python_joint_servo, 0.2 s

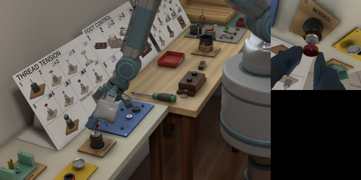R joints -47 46 114 27 -15 -3, 478 439 100, 46 32 -83, -40 91 13, 27. Torso joints 262. Camera -345 1442 915, 47 -74 -47, -86 -51 -5
arm.servo_j([-0.822, 0.795, 1.986, 0.477, -0.257, -0.054])
arm.gripper.move(0.027)
torso.move(0.262)

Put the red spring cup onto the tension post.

arm.servo_j([-0.822, 0.816, 1.982, 0.449, -0.272, -0.025])
arm.gripper.move(0.021)
